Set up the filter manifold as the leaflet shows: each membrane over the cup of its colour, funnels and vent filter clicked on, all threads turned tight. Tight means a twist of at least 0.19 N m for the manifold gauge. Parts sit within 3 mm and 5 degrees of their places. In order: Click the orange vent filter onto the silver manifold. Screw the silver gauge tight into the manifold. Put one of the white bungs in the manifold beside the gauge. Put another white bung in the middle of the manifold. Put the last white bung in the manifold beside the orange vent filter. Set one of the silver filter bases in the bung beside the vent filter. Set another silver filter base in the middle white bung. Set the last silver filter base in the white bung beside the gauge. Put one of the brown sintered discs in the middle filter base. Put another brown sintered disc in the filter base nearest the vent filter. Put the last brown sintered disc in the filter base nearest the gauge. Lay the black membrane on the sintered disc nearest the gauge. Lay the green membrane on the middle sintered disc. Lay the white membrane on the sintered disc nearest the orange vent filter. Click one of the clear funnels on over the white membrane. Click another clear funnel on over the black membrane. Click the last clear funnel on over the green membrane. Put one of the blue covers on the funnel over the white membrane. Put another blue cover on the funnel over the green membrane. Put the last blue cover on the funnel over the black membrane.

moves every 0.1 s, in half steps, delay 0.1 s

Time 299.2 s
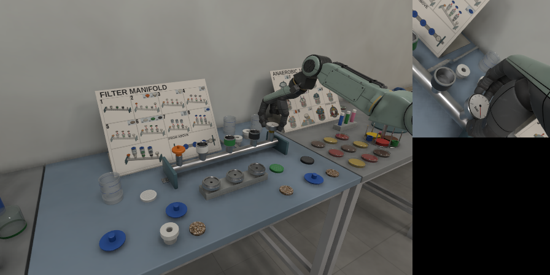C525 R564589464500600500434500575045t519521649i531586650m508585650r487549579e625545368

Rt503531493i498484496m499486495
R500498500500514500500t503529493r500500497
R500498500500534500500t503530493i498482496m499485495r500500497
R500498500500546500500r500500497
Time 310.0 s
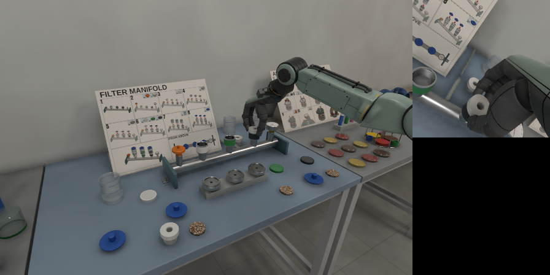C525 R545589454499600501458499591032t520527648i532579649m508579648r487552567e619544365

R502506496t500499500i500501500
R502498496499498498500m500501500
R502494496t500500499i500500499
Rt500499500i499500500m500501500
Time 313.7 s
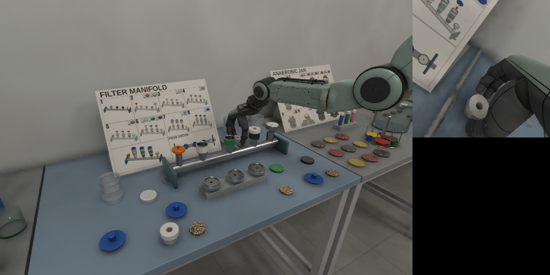C525 R533608478500600500453500588055t520519648i530594650m508593650r487548580e604533387

hold
Rt500502500i500499500m500498500
R500502500t500505500i500496500m500495500
Rm500495500
Rt500504500i500496500m500495500
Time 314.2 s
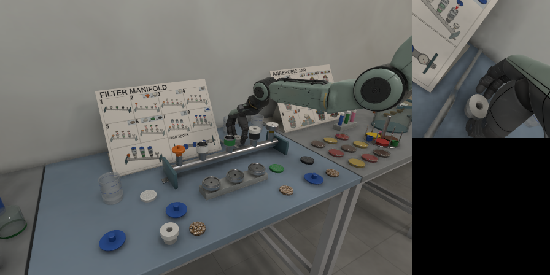C525 R533608478500600500453500588052t520520648i530592650m508591650r487548580e604533387

Rt500503500i500496500m500495500
Rt499503500i500496500m500495500
Rt499503500i500496500m500495500
Rt500503500i500496500m500495500
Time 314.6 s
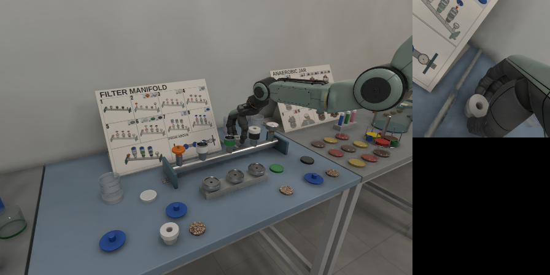C525 R533608478500600500453500588040t520525648i530586650m508584650r487548580e604533387

Rt500499500i500496500m500499500
Ri500496500
Rt500501500i500501500m500499499
Rt501513498i500497499m500494498r500500498
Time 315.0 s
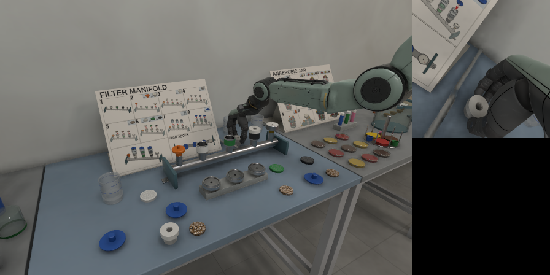C525 R533608478500600500453500588039t519524649i530583650m508582650r487548580e604533387

Rt502522496i499493499m500490497r500500496
Rt502521495i499491498m499489497
R500496500i499490498m499488497r500500496
R500484500t501520495i499489497m499488496r500500497
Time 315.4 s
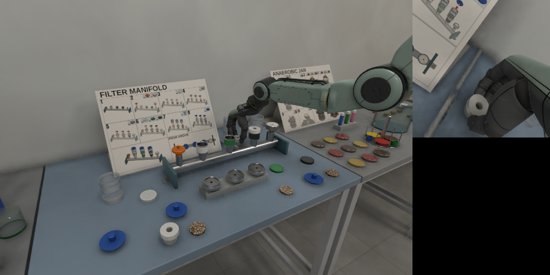C525 R533608478500600500453500588035t520528648i531583650m508581650r487548576e604533387

R499466498t501521495r500500497
R497446490t501522495m500488496r500501497
R493430481t501524494i499489497m500487495r500501497
R489422467500498500500t502527493i498487497m500486495r500501497
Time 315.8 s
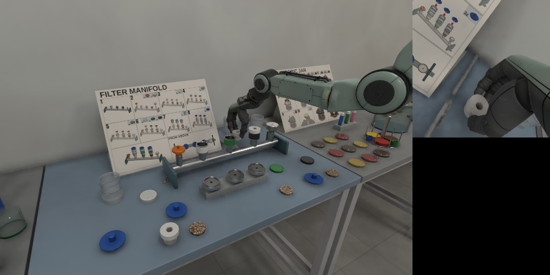C525 R533599477500600500453500588034t520528648i531582649m508581650r487549572e605535385

R486424454t502529492m500485495r500501497
R481430441i498487497
R478440434497498499500m500485494r500501498
R473454425497496499500r500502499
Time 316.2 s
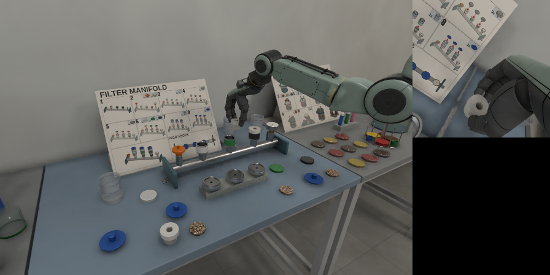C525 R529583466500600501452499588034t520528649i531582650m508581650r487550569e606538379

R472468419
R475478419499498498500
R476484426
R480488444498498501500
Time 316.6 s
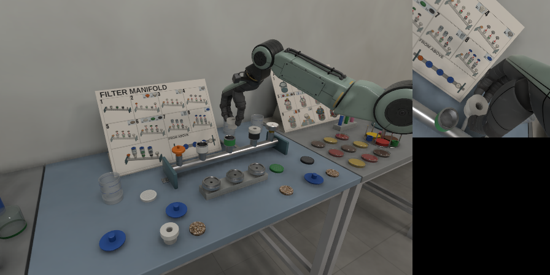C525 R524577448500600501450500587034t520528649i531582650m509580650r487552568e607540371

R485492460
R494496478
R499498494499498498500
hold
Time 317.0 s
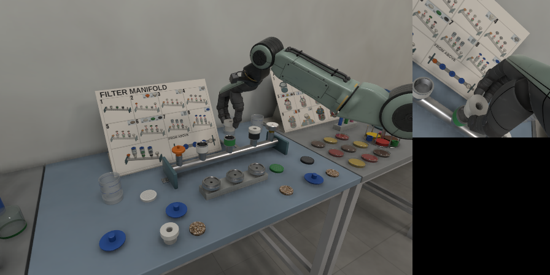C525 R521575441500600500450500586034t520528649i531582650m509580650r487552568e607541368

hold
R499520503t503534489i498484495m499483493
R499538503t504542485i498480494m499479491
R500542500t504543483i497479493m499478490
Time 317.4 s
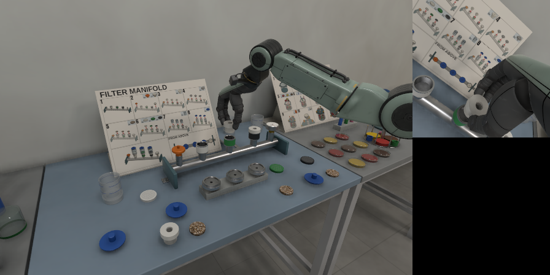C525 R521578441501600500449501586034t520528649i531582650m508580650r487552568e607541368

R500536500t505545483i497478493m498476490
R502534499m498476490
R502536499
R500548500
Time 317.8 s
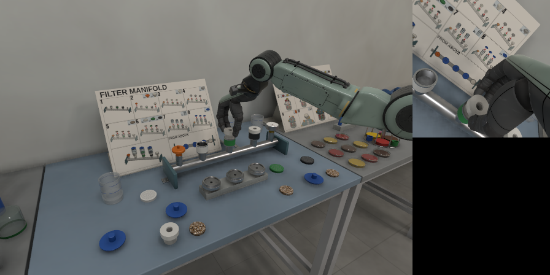C525 R521584441500600500449500586033t519528649i531580649m507579650r487552568e608542367

R500550500
R500548500
R502542499
hold
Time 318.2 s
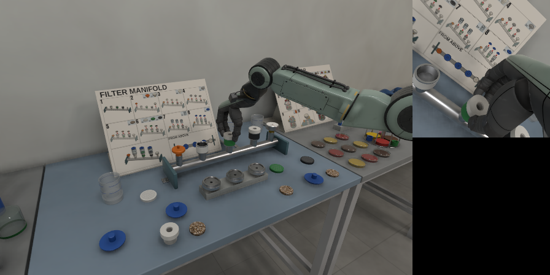C525 R521588442499600501449499586033t519527649i531579649m507578649r487552568e608542367

hold
R501528497t504536489i498485496m500484494
R501516497t501513498i499495499m500494499
R502508499t500499500i500501500m500500501
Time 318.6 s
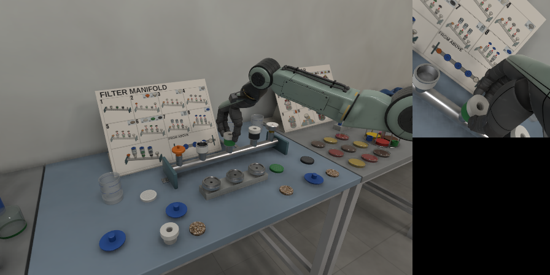C525 R521588442500600501449499586033t519527649i531580649m507579649r487552568e608542367

R501500497m500501500
R502498496i500501500
R502496496t500500499i500501500m500501499
R502496499t500498500i500502500m500502500
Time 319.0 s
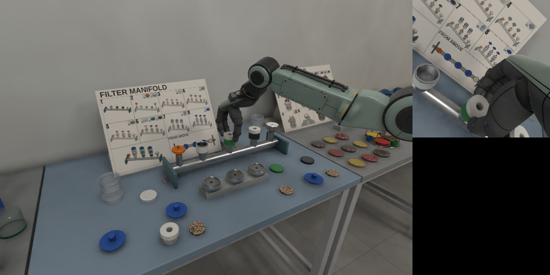C525 R521588442500600500449500586037t519524649i531582649m507581650r487552568e609542367

R500494500t500495500i499507500m500507500r500499503
R500480500t501494500i499512500m500512500r500499506
R497464495m501511500r500499506
R489462474i500505500m501505500r500499506
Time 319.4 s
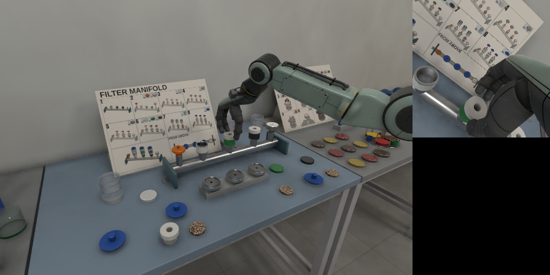C525 R521585441500600500449500586052t519520649i531592649m507591650r487551572e608542367

R477468451i500500501r500498505
R465484427t500501500r500498505
R460498414500498500500t500501500
R457506409i500499500
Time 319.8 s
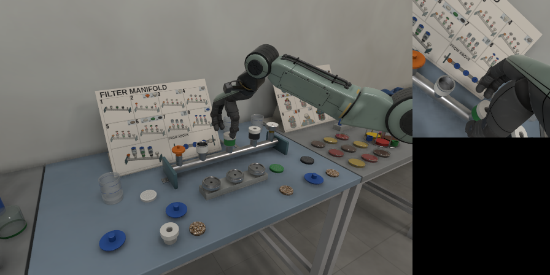C525 R516579432500600500449500586056t520518648i531594650m508593650r487549578e607542364

R457508409
R457510409
R458512411
R458510411498498501500
